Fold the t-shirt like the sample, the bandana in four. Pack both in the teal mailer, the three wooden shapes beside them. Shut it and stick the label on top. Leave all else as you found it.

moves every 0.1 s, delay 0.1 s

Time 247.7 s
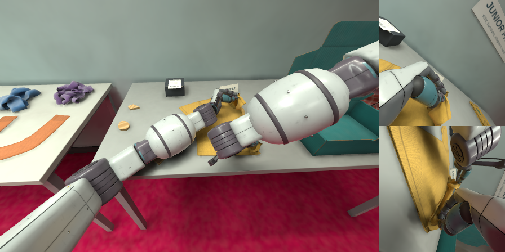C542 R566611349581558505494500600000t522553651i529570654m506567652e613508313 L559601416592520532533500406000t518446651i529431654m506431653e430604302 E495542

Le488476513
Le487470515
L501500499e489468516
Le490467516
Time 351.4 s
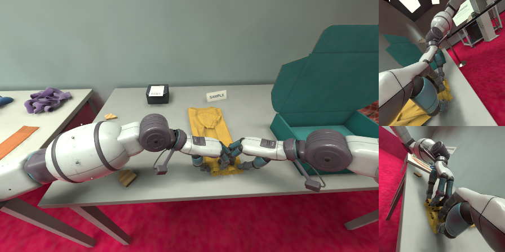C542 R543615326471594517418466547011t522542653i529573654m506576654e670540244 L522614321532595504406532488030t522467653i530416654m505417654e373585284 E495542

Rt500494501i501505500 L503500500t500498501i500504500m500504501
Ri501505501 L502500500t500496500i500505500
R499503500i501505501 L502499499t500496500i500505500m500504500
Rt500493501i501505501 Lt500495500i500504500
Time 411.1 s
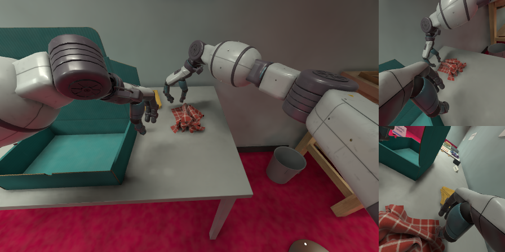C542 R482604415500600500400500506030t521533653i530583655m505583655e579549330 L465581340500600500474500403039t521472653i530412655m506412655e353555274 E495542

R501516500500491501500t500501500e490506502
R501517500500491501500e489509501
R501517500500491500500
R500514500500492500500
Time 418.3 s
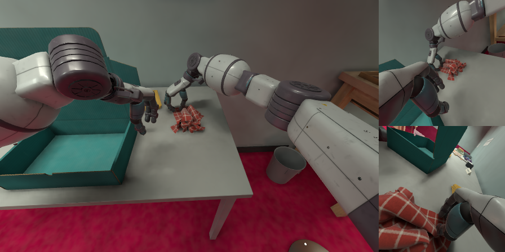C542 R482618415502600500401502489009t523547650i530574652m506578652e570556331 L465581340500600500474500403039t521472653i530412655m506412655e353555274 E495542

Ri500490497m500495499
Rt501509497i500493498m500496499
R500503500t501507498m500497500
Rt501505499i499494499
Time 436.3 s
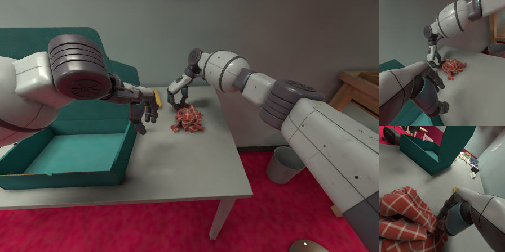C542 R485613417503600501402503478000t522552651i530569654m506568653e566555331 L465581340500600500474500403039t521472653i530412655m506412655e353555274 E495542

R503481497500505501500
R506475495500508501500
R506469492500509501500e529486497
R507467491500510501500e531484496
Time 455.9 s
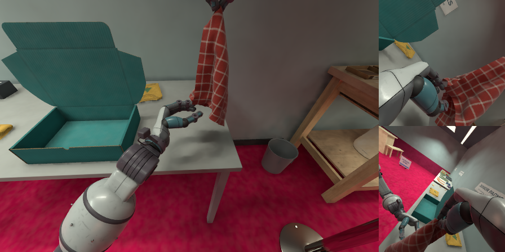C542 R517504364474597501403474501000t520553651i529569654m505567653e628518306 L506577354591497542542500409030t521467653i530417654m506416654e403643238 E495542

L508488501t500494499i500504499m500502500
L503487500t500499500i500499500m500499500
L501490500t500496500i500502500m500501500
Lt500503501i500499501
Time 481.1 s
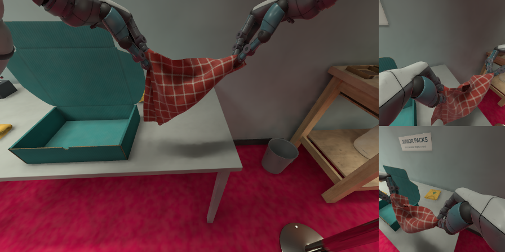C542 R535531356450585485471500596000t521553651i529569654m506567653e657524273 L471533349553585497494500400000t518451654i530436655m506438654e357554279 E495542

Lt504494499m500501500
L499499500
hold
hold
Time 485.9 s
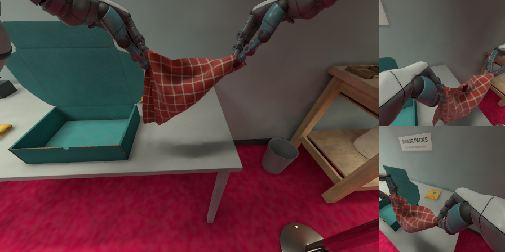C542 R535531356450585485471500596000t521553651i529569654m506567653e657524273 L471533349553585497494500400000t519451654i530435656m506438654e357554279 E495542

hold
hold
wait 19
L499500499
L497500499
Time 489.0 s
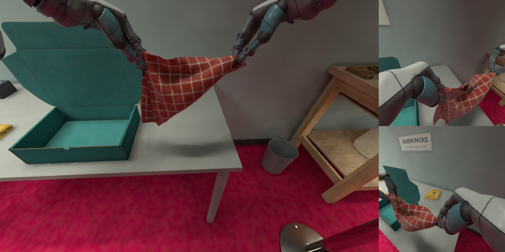C542 R535532356450585485471500596000t521553651i529569654m506567653e657524273 L468533349553585497494500400000t519451654i530435656m506438654e355554276 E495542

hold
hold
hold
hold
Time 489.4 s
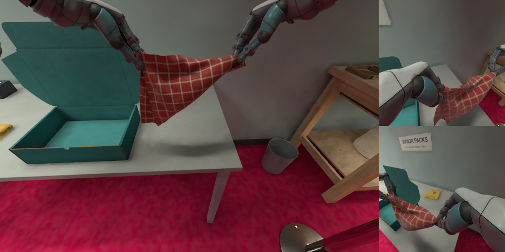C542 R535531356450585485471500596000t521553651i529569654m506567653e657524273 L467533349553585497494501400000t519451654i530435656m506438654e354554276 E495542

hold
hold
hold
hold
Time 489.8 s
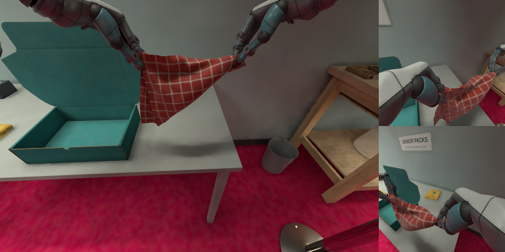C542 R535531356450585485471500596000t521553651i529569654m506567653e657524273 L467533349553585497494500400000t519451654i530435656m506438654e354554276 E495542

hold
hold
hold
hold
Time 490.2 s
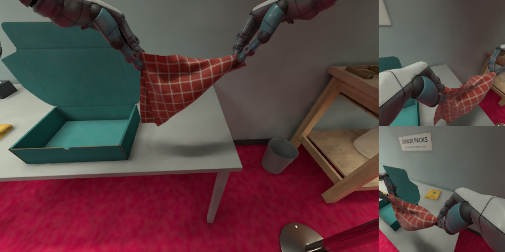C542 R535531356450585485471500596000t521553651i529569654m506567653e657524273 L467533349553585497494500400000t519451654i530435656m506438654e354554276 E495542

hold
hold
hold
hold
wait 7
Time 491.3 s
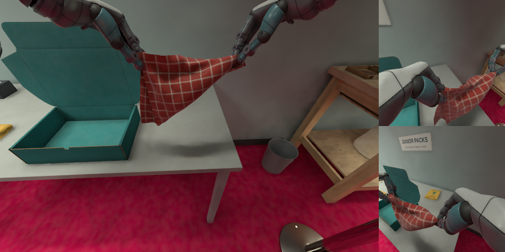C542 R535531356450585485471500596000t521553651i529569654m506567653e657524273 L467533349553585497494500400000t519451654i530435656m506438654e354554276 E495542

hold
hold
hold
hold
hold
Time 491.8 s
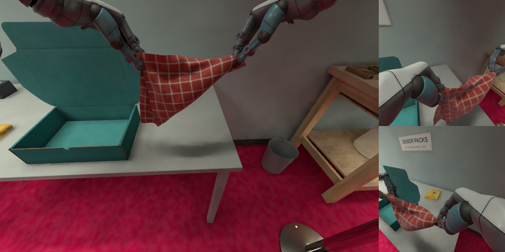C542 R535531356450585485471500596000t521553651i529569654m506567653e657524273 L467533349553585497494500400000t519451654i530435656m506438654e354554276 E495542

hold
hold
hold
hold
hold
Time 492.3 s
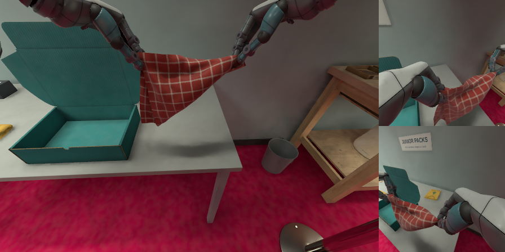C542 R535531356450585485471500596000t521553651i529569654m506567653e657524273 L467533349553585497494500400000t519451654i530435656m506439654e354554276 E495542

hold
hold
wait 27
L499500500
L497500500
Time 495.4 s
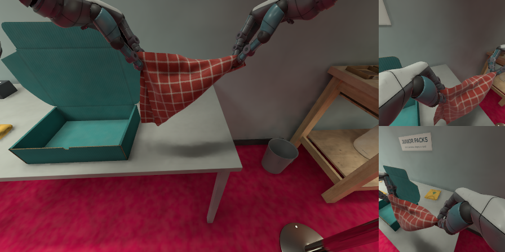C542 R535531356450585485471500596000t521553651i529569654m506567653e657524273 L467533349553585497494500400000t519451654i530435656m506438654e354554276 E495542

L496500500
L496500500
L497500500
L498500500
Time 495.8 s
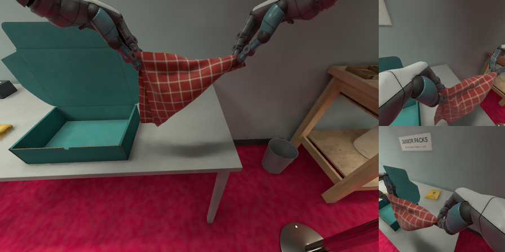C542 R535531356450585485471500596000t521553651i529569654m506567653e657524273 L465533349553585497494501400000t519451654i530435656m506438654e353554275 E495542

hold
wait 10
L498500499
L497500499
L496500500
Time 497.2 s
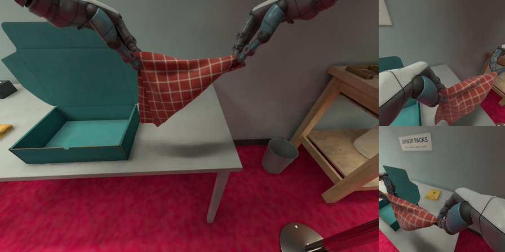C542 R535532356450585485471500596000t521553651i529569654m506567653e657524273 L465533349553585497494501400000t519451654i530435656m506438654e353554274 E495542

L496500500
L496500500
hold
hold
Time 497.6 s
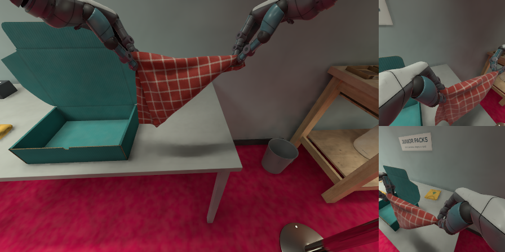C542 R535531356450585485471500596000t521553651i529569654m506567653e657524273 L463533349553585497494501400000t519451654i530435656m506438654e352554273 E495542

L499499500
hold
hold
hold
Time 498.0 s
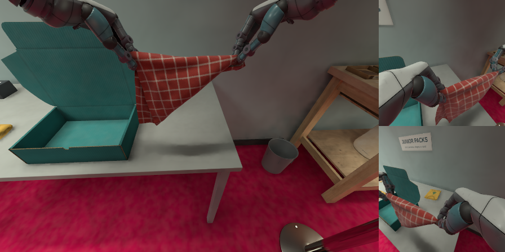C542 R535532356450585485471500596000t521553651i529569654m506567653e657524273 L463533349553585497494500400000t519451654i530435656m506438654e352554273 E495542

hold
hold
hold
hold
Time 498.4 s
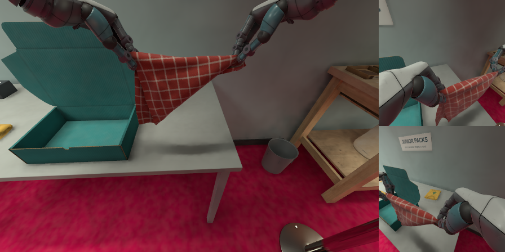C542 R535531356450585485471500596000t521553651i529569654m506567653e657524273 L463533349553585497494500400000t519451654i530435656m506438654e352554273 E495542

hold
hold
hold
hold
hold
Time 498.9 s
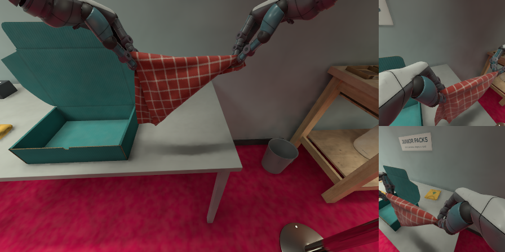C542 R535531356450585485471500596000t521553651i529569654m506567653e657524273 L463533349553585497494500400000t519451654i530435656m506438654e352554273 E495542

hold
hold
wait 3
R498505499499500502500 L504499500500502502500
R496511497499500504500 L508496501500505503500t503487496i499510496m500502499
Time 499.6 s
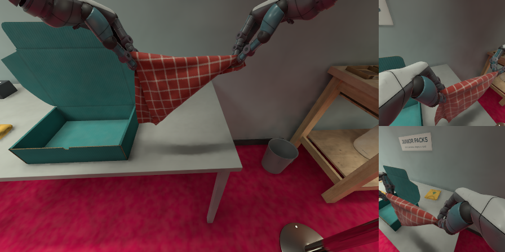C542 R534532356449584484471500596000t521553651i529569654m506567653e658524273 L463533349552585497494500400000t519451654i530435656m506438654e353554274 E495542

R494517495498500506500 L512494503501508504500t504478492i499516493m500505497
R493520494498500507500 L515493504501509505500t505469487i498523490m501508495
R492522493498500507500 L516492504501510506500t505469487
R491522493498500508500e506509492 L516492503501510506500
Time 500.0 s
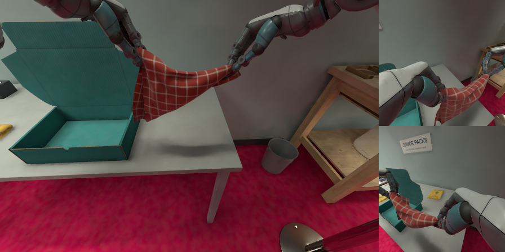C542 R531540354442579482471500596000t521553651i529569654m506567653e659529270 L469530350546589492481501402000t519449653i531436655m506440653e358551281 E495542

R491523493498500508500e506507491 L515491503501510506500
R492522493498501508500 L515492503501510506500
R493518494498501506500 L513494503501508505500
R495512497498500504500 L509495502501505503500
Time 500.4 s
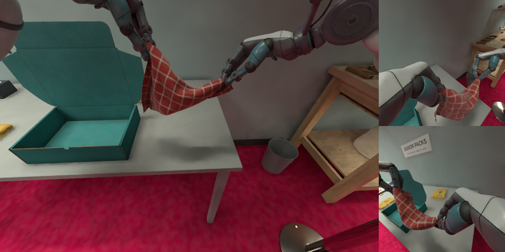C542 R527548351434572480471500596000t521553651i529569654m506567653e661532267 L474527351537592487468500405000t519449653i531436655m507440653e365547289 E495542

R497506498499500502500 L504497501501503502500
R499501499500500501500
L499500500
hold
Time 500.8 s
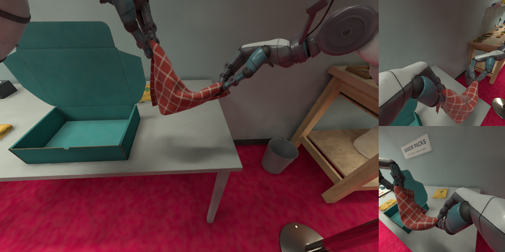C542 R526549350432571480471500596000t521553651i529569654m506567653e662533266 L475527351535593487465500406000t519449653i531436655m507440653e366546290 E495542

hold
hold
hold
hold
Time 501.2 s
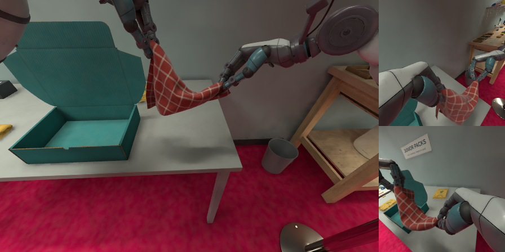C542 R527549350432571480471500596000t521553651i529569654m506567653e662533266 L475527351535593487465500406000t519449653i531436655m507440653e366547290 E495542

R501500500500500501500
R503499501500500502500t503516493i500486494m501496498
R505498502499500502500t502501499i500497498m500502500
R507496503t501494501i501501500m500503501
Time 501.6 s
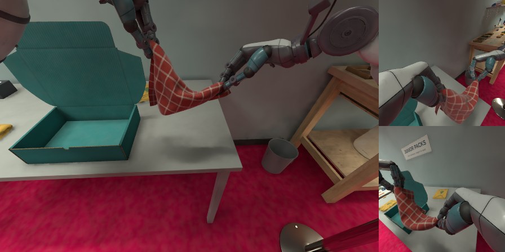C542 R527549351431570479471500596000t521553651i529569654m506567653e662533266 L475527351535593487465500406000t519449653i531436655m507440653e366547290 E495542

R507496503500500501500t501488502i500505501m500508502
R507496503500500501500t501490502i500504501m500505501
R507497502500500501500t500491502i500506501m500506501
R507496502499500501500t500498500i500502500m500501500
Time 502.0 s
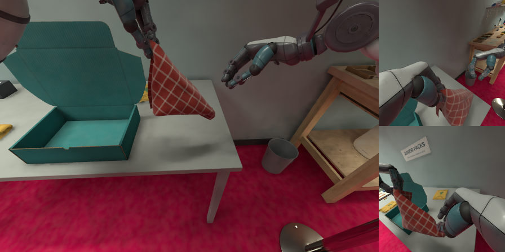C542 R530547352430569479471500596010t521543653i530573655m506573654e663533264 L475527351535593487465500406000t519449653i531436655m507440653e366547290 E495542

R507496503499500501500t500497500i500504500m500504500
R507496503500500501500t500500499i500500499m500501500
R507496502t500497500i500503500m500504500
R507496502500500501500t500499500i500501500m500501500
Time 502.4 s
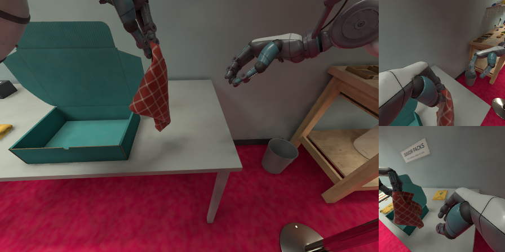C542 R533545353429567479471500596016t521540653i530576654m506577655e663533263 L475527351535593487465500406000t519449653i531436655m507440653e366547290 E495542

R505497502t500495500i500505500m500504500
R503498502t500493500i500507500m500506500
R502499501t500490500i500510500m500510500
Rt500492500i500508500
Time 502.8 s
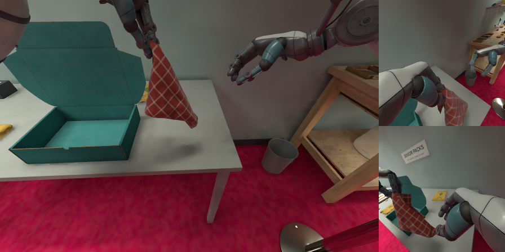C542 R535544354429567479471500596030t521533653i530583654m506584654e664534262 L475527351535593487465500406000t519449653i531436655m507440653e366547290 E495542

R500500500
hold
hold
hold
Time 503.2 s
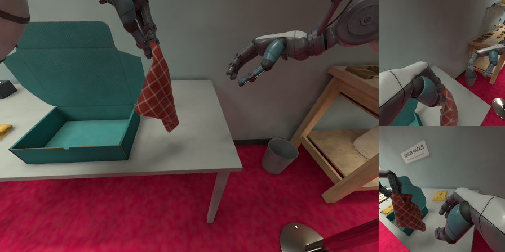C542 R535544354429567479471500596039t521528653i530588654m506588655e664534262 L475527351535593487465500406000t519449653i531436655m507440653e366547290 E495542

hold
hold
hold
hold
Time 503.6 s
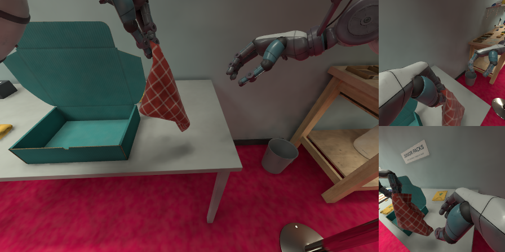C542 R535544354429567479471500596039t521528653i530588654m506588655e664534262 L475527351535593487465500406000t519449653i531436655m507440653e366547290 E495542

hold
hold
hold
hold
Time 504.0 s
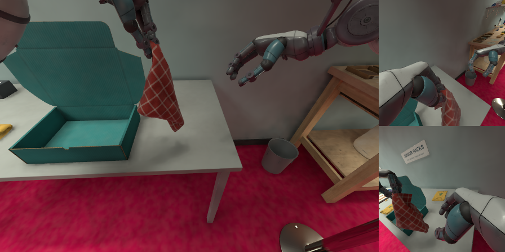C542 R535544354429567479471500596039t521528653i530588654m506588655e664534262 L475527351535593487465500406000t519449653i531436655m507440653e366547290 E495542

hold
hold
hold
hold
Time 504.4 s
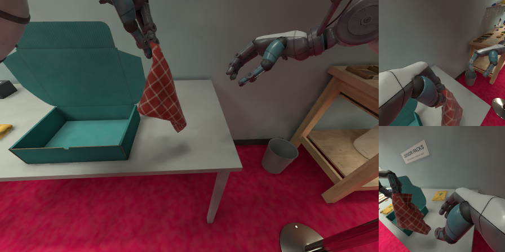C542 R535544354429567479471500596039t521528653i530588654m506588655e664534262 L475527351535593487465500406000t519449653i531436655m507440653e366547290 E495542

hold
hold
hold
hold
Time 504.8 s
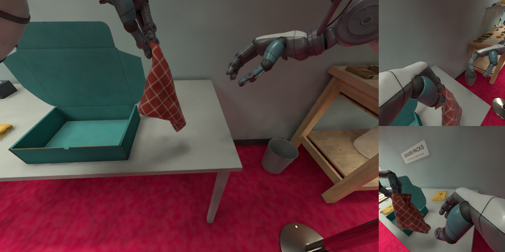C542 R535544354429567479471500596039t521528653i530588654m506588655e664534262 L475527351535593487465500406000t519449653i531436655m507440653e366547290 E495542

hold
hold
hold
hold
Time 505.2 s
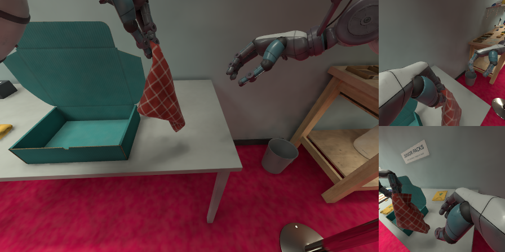C542 R535544354429567479471500596039t521528653i530588654m506588655e664534262 L475527351535593487465500406000t519449653i531436655m507440653e366547290 E495542

hold
hold
hold
hold
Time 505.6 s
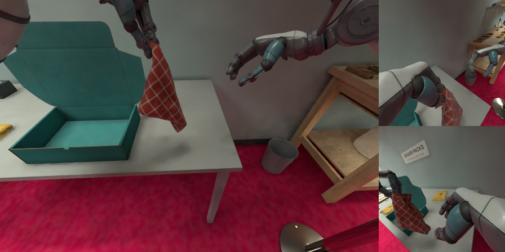C542 R535544354429567479471500596039t521528653i530588654m506588655e664534262 L475527351535593487465500406000t519449653i531436655m507440653e366547290 E495542

hold
hold
hold
hold
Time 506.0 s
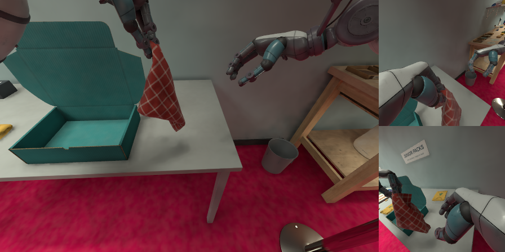C542 R535544354429567479471500596039t521528653i530588654m506588655e664534262 L475527351535593487465500406000t519449653i531436655m507440653e366547290 E495542

hold
hold
hold
hold
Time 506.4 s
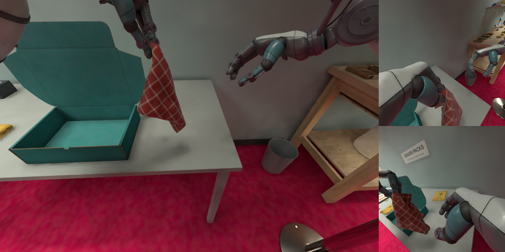C542 R535544354429567479471500596039t521528653i530588654m506588655e664534262 L475527351535593487465500406000t519449653i531436655m507440653e366547290 E495542

hold
hold
hold
hold
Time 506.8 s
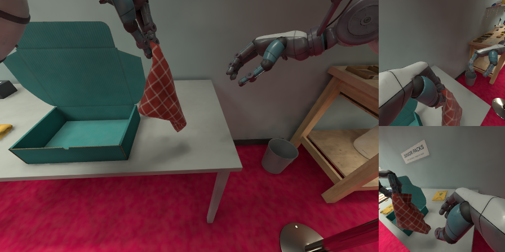C542 R535544354429567479471500596039t521528653i530588654m506588655e664534262 L475527351535593487465500406000t519449653i531436655m507440653e366547290 E495542

hold
hold
hold
hold
